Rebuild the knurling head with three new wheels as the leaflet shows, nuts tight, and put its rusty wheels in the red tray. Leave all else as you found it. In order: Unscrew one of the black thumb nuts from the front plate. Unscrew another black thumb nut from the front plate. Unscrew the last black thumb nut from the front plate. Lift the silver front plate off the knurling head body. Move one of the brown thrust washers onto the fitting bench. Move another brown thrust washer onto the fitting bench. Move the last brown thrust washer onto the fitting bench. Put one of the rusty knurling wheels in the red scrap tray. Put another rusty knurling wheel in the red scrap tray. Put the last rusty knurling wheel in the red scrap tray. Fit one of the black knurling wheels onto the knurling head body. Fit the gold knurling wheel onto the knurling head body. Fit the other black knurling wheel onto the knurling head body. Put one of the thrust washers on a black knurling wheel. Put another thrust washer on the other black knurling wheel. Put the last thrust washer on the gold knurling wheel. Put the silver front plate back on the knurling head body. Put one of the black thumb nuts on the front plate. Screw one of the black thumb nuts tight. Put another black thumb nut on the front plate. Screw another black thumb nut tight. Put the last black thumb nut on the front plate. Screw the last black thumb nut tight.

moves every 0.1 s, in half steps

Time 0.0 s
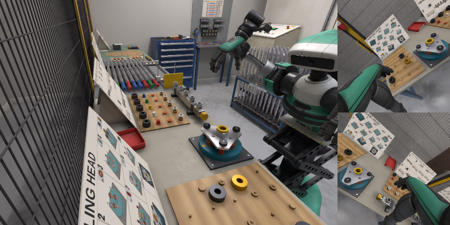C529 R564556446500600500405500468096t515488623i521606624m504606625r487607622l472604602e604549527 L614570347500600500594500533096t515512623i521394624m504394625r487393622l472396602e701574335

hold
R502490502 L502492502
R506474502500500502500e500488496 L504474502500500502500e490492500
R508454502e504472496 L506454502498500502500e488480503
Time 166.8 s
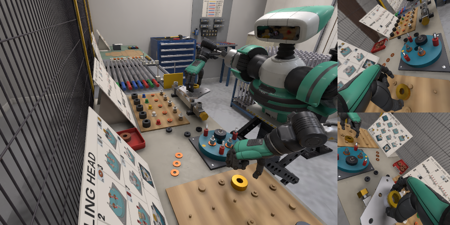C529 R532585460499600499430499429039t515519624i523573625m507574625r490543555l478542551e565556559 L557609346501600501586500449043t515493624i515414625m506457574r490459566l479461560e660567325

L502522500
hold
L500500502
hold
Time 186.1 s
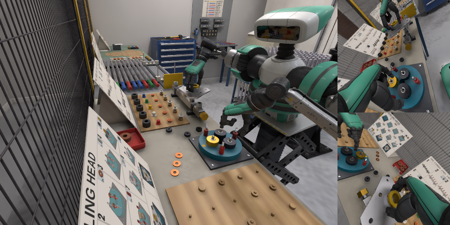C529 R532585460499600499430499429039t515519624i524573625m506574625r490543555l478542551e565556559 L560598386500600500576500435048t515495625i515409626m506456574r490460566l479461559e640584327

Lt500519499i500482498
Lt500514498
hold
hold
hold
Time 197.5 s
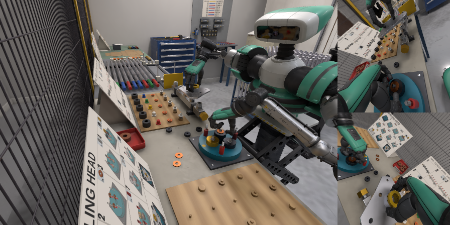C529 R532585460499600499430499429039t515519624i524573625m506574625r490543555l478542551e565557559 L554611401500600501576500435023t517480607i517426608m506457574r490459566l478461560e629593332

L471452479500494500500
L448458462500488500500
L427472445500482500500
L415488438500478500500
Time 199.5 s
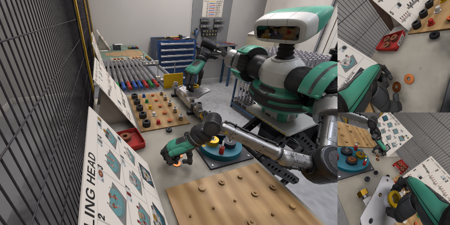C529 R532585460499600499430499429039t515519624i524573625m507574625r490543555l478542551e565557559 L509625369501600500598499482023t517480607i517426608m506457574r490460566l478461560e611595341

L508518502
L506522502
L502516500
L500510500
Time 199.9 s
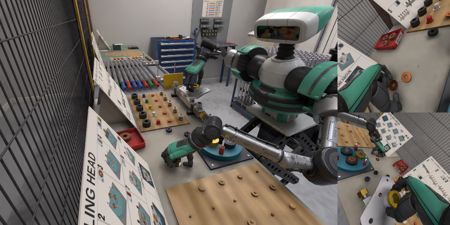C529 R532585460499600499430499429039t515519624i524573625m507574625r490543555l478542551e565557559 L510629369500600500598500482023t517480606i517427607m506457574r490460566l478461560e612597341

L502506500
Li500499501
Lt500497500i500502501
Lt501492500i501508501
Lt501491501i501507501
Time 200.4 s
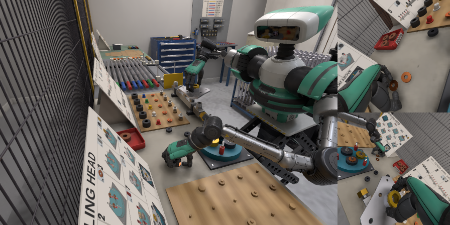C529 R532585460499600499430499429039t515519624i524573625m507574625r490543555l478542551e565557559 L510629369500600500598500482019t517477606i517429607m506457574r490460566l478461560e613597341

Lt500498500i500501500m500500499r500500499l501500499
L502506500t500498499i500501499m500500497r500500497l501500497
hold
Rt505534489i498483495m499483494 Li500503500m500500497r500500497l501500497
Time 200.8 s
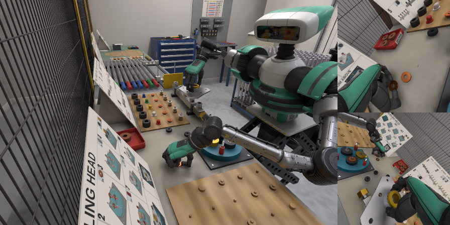C529 R532585460499600499430499429039t515519624i524573625m507574625r490543555l478542551e565557559 L510629369500600500598500482014t517473606i517432607m506456571r490460564l479461557e613597341

Lt500498500m500500497r500500497
Lt500497500i500503500m500500497l500500498
Lm500500497r500500497l500500498
L502502500
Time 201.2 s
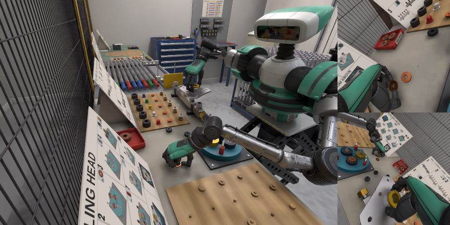C529 R532585460499600499430499429039t517519624i524573625m506573625r490543555l478542551e565557559 L510629369500600500598500482014t517473606i517433607m507456568r490460560l479461555e613597341

L502496500m500500497r500499498l500499498
Rt502535488i498482495 L500484500
L500470500500502500500
L504448502500504500500t501496499i501504499m500499499r500499499l500499499
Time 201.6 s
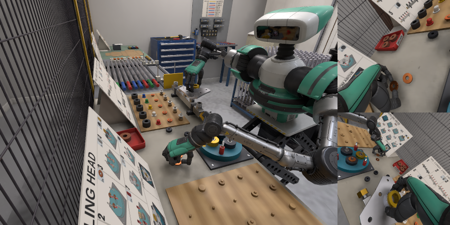C529 R532585460499600499430499429039t517519624i524573625m506573625r490543555l478542551e565557559 L510626369501600500598499481014t517473606i517433607m507456565r490459559l479460553e612596341

L508428504500510500500
L522410507500516500500
Rt501535489 L541404512500522500500
L567418521500526500500
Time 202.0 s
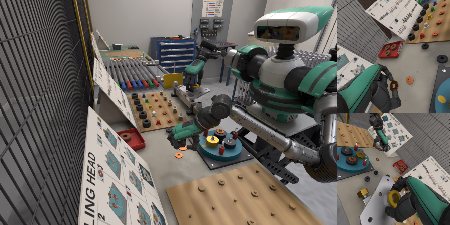C529 R532585460499600499430499429039t517519624i524573625m506573625r490543555l478542551e565557559 L514610370500600500596500472014t517473607i518433608m507455564r490458558l478459552e611591338

L592446532500530500500
Rt502534489i498483496 L610476539500532498500e565492467
L616492539500534498500e575492466
Rt502533490m500484495 L618500539500532498500
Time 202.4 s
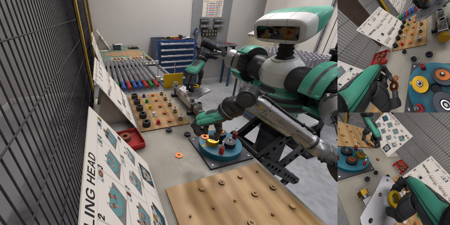C529 R532585460499600499430499429039t516519624i524573625m506573625r490543555l478542551e565557559 L536602378499600500586500450014t517473607i518433608m507455564r490458558l478459552e623589332

L618506541500530496500
L608508539502526496500
Rt502531490i497484496m499484494 L594516534502520498500
L569524525502514498500
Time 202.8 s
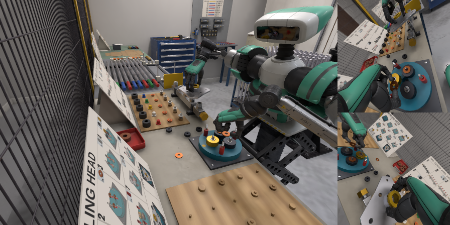C529 R532585460499600499430499429039t515519624i524573625m506574625r490543555l478542551e565557559 L556604385499600500578500437014t517473607i518433608m507455564r490458558l478459552e639586327

Rt503530491i498485496m499485495 L541530514
Rt503533490i498483496m500484494 L516526505
Rt503534489m500483494 L504516500
hold
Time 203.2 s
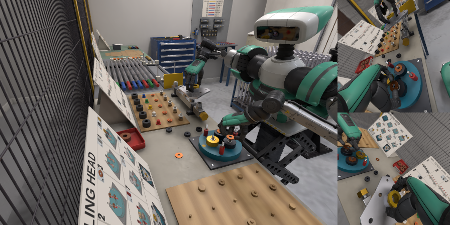C529 R532585460499600499430499429039t515519624i524573625m506573625r490543555l478542551e565557559 L559608386500600500576500435014t517473607i518433608m507455564r490458558l478459552e645584326

L500500500
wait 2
L502502502
L502506502
Rt503533490m499484495 L502510500
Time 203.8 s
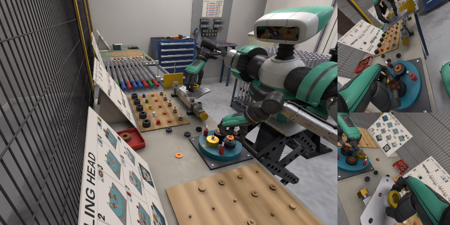C529 R532585460499600499430499429039t515519624i524573625m506573625r490543555l478542551e565557559 L560609386501600500576500435014t517473607i518433608m507455564r490458558l478459552e645584327

L502510500
L500510500
L500510500
L500508500
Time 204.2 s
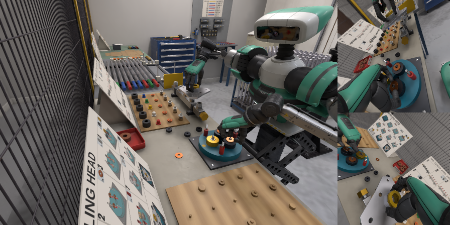C529 R532585460499600499430499429039t516519624i523573625m506573625r490543555l478542551e565557559 L560611386501600500576500435014t518473607i518433608m507455564r490458558l478459552e646585327

L500508500t500497499i500503499
Lt500499500i500501500
Lt500501500i500499500
Lt500502500i500498500
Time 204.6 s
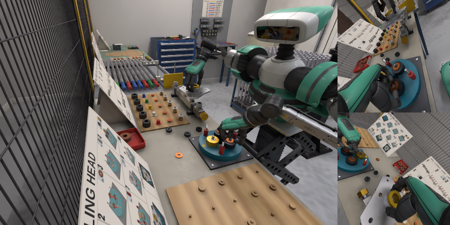C529 R532585460499600499430499429039t516519624i523573625m506573625r490543555l478542551e565557559 L560612386501600500576500435015t518474607i518433608m507455564r490458558l478459552e646585327

Lt500503500i500497500
Lt499506500i499494500m500501504r500501502l500500502
Lm500501507r500501504l500500503
Lm500501507l501502505
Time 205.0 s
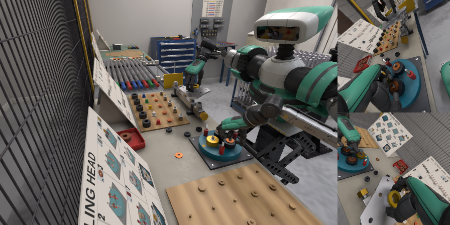C529 R532585460499600499430499429039t516519624i523573625m506573625r490543555l478542551e565557559 L560612386501600500576500435023t517480607i517427608m507457569r490459561l478459555e646585327

Lm500500505l500501503
Li500499500m500500503r500500502
Rt502532490m500484494 Lm500500502r500500502l500500502
Lr500500502
Lr500500502
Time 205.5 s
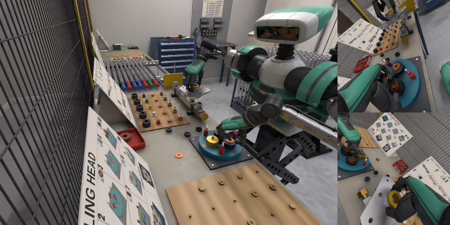C529 R532585460499600499430499429039t515519624i523573625m506573625r490543555l478542551e565557559 L560612386501600500576500435024t517480607i517426608m507457574r490460565l478460559e646585327

Lr500500502
Rt502533489 Ll501501501
hold
L502490500
L502472500
L486456499500496500500
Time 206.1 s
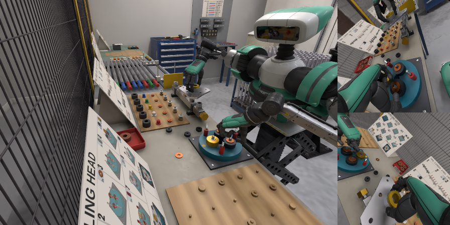C529 R532585460499600499430499429039t515519624i523573625m506573625r490543555l478542551e565557559 L560609386500600500576500435024t517480607i517426608m506457574r490460566l479461560e645584327

L458450494500490500500
L425458489500484500500
L401474487500478500500
L389490485500472500500
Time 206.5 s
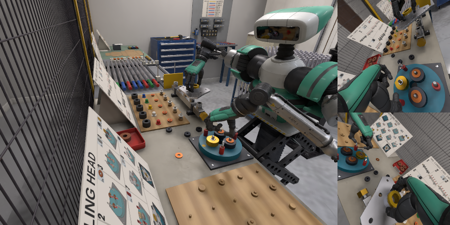C529 R532585460499600499430499429039t515519624i523573625m506573625r490543555l478542551e565557559 L544602384501600501584500445024t517480607i517426608m506457574r490460566l479461560e631588329

L385496485498468502500
L385502485498468502500
L387510485500466502500
L397532485500468502500
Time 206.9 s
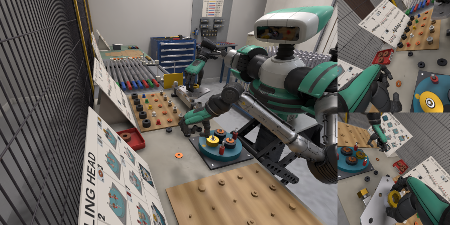C529 R532585460499600499430499429039t515519624i523573625m506573625r490543555l478542551e565557559 L521604381502600501594499465024t517480607i517426608m506457574r490460566l479461560e613590337

L417562488498470504500
L445582491498474504500
L472586495500480502500e507526512
L488572497500488502500
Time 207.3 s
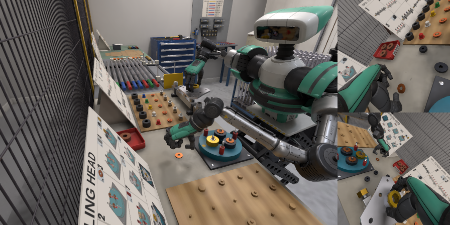C529 R532585460499600499430499429039t515519624i523573625m506573625r490543555l478542551e565557559 L511619380502600501598499480024t517480607i517426608m506457574r490460566l479461560e608594342

L498554498
L500536500
L502516500
L500504500500498500500
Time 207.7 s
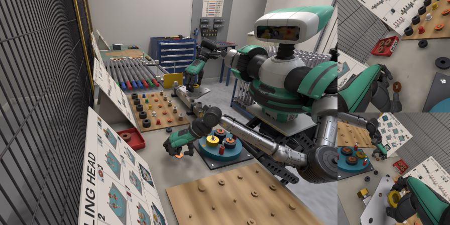C529 R532585460499600499430499429039t515519624i523573625m506573625r490543555l478542551e565557559 L511625380501600500598499481024t517480607i517426608m506457574r490460566l479461560e610597342

hold
hold
L506508502
L508516504
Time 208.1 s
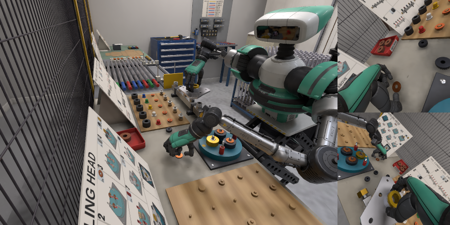C529 R532585460499600499430499429039t515519624i523573625m506573625r490543555l478542551e565557559 L511626380501600500598499482024t517480607i517426608m507457574r490460566l479461560e610597342

L508522504
L504518502
L502510500
hold
Lt500497500i500503501
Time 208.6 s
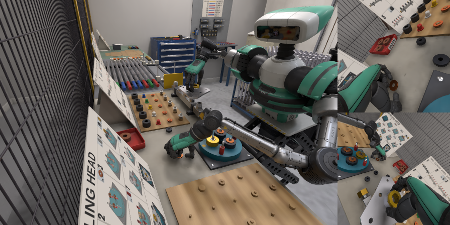C529 R532585460499600499430499429039t515519624i523573625m506573625r490543555l478542551e565556559 L512629380500600500598500482024t517480607i517426607m506457574r490460566l479461560e611598342

Lt501491500i501508501
Lt501488500i501512501
Lt500499500i500501500
Lt500499499i500501499m500500498r500500498l500500498
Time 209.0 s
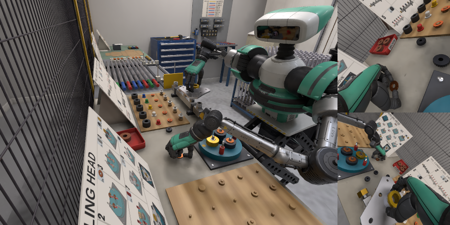C529 R532585460499600499430499429039t515519624i523573625m506573625r490543555l478542551e565557559 L512628380500600501598500482014t517473607i517433608m507457574r490460566l479461560e611598342

Lm500500497r500500497
Lt500498499i500502499m500500497l501500497
Lt500497500i500503500m500500497r500500497
Lm500500497r500500497l501500497
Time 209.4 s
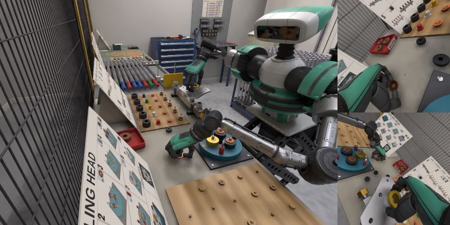C529 R532585460499600499430499429039t515519624i523573625m506573625r490543555l478542551e565557559 L512629380501600500598500482014t517473606i517433607m507457570r491460562l480461556e611598342

Rt501533489 Lm500500497
Lm500500497r499500497l500500498
hold
L500502500m500499498r500499498l500499499
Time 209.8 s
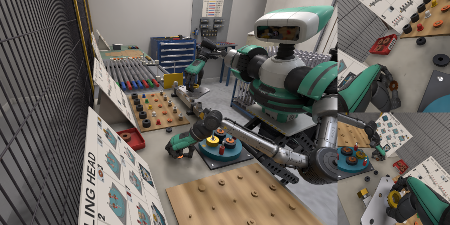C529 R532585460499600499430499429039t514519624i523573625m506574625r490543555l478542551e565557559 L512629380501600500598500482014t517473606i517433607m507457566r490460559l479461554e611598342

L500496500
L502486500
L502472500500502500500t501496499i501504499m500500499r499499499l500499499
L504454500500506500500
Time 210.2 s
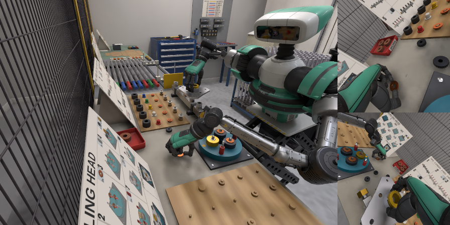C529 R532585460499600499430499429039t514519624i523573625m506574625r490543555l478542551e565557559 L512625380501600501598499481014t517473607i517433608m507456565r490459558l479459553e611597342

Rt504533490m500483494 L506436502500512500500
L514420503500520500500
L528410509500530500500
L549416514500536500500
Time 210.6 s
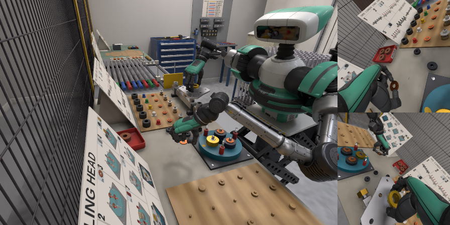C529 R532585460499600499430499429039t514519624i524573625m506574625r490543555l478542551e565557559 L516609381501600500594500466014t518473607i518433608m507456564r490459558l478459553e609592340

L571436519500538500500
L589462522500538500500
L601486525500536498500
L597504525500532498500e561498471
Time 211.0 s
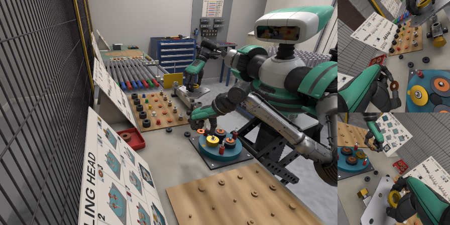C529 R532585460499600499430499429039t514519624i524573625m506574625r490543555l478542551e565557559 L533602386500600500583500444014t518473607i518433608m507456564r490459558l478459553e617590335

L585518522500526498500
L559524517500518498500
L532528508
L512526503
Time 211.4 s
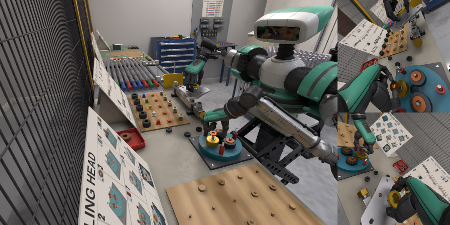C529 R532585460499600499430499429039t514519624i524573625m506574625r490543555l478542551e565557559 L543607388500600500576500436014t518473607i518433608m507456564r490459558l478459553e626590332

L502516502502500498500
hold
Rt504532490m500484494
hold
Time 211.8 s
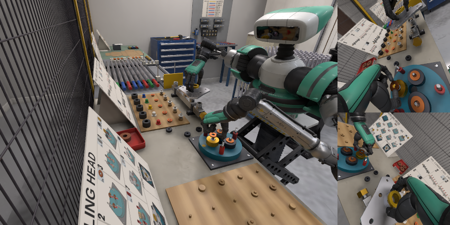C529 R532585460499600499430499429039t514519624i524573625m506574625r490543555l478542551e565557559 L543608389501600500576500435014t518473607i518433608m507456564r490459558l478459553e627591332

hold
L502500500
Rt504533489 L502504502
L502506502
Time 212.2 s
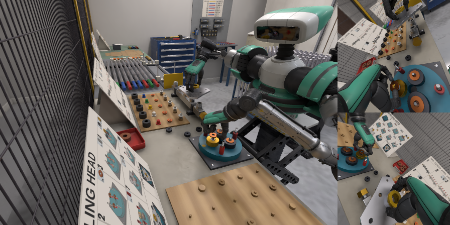C529 R532585460499600499430499429039t516519624i524573625m506573625r490543555l478542551e565557559 L544609389501600500576500436014t518473607i518433608m507456564r490459558l478459553e627591332

L502508500
L502508500
L502508500
L500508500
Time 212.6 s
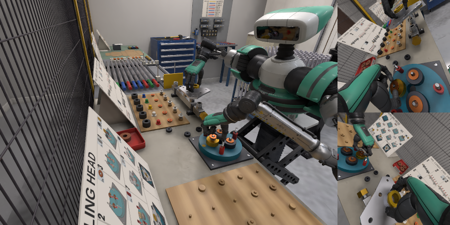C529 R532585460499600499430499429039t516519624i524573625m506574625r490543555l478542551e565557559 L544611389501600500576500436014t518473607i518433608m507456564r490459558l478459553e628592332

L500508500
L500510500
L502508500t499497499i500503499r500499500
L502506500t500499500i500501500
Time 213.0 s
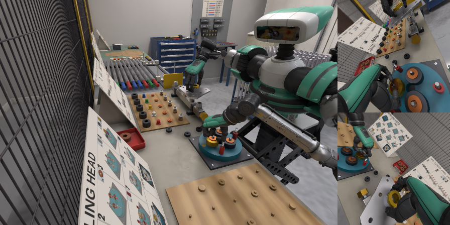C529 R532585460499600499430499429039t516519624i524573625m506574625r490543555l478542551e565557559 L544612389501600500576500435014t517473607i517433608m507456564r490458558l478459553e628592332

Rt502533489i498482495 Lt500501500i500499500r500501500
Lt500502500i500498500r500501500
Lt500503500i500497500
Lt499506500i499494500m500501503r500500502l500500502
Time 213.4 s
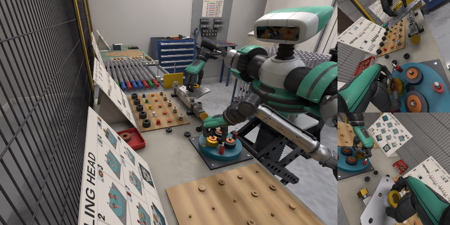C529 R532585460499600499430499429039t516519624i524573625m506574625r490543555l478542551e565557559 L544613389501600500576500435017t517475607i517431608m507456565r490459558l478459553e629592332

L500498500m500500506r500500504l501502503
Lm500500506r500501503l501503503
Lm500500506r500500502l501502503
Lt500501500r500500502l500500502
